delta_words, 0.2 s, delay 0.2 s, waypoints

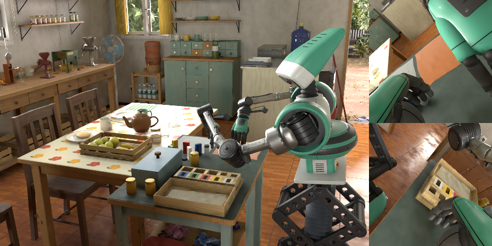R 271 670 1782, -1 100 1, -35 0 -94, 59, tips 15 10 125, 21 84 125, 4 84 125, -13 85 122, -27 87 109. L 137 669 1831, 0 100 0, -36 0 -93, 60, tips 15 -9 125, 21 -84 126, 4 -85 125, -13 -85 122, -28 -87 109. Base. Camera 1594, -1 29 96, 100 2 0

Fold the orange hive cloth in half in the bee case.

R right 0 tipaway 0t500501499i500500500m500500500r500499500l500500500 L down 1 tipaway 0 open 1t500499500i500501500m500500500r500499500l500500501 B501469500
